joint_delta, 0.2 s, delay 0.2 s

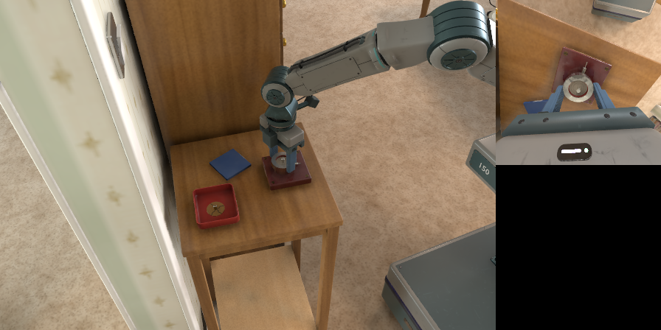R joints 11 51 -26 75 23 58 125, 620 -270 51, 0 0 -100, -26 97 0, 56. Torso joints 509. Camera 938 481 889, -20 -66 -72, -93 36 -7

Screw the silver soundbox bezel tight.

R501498502503498498489524
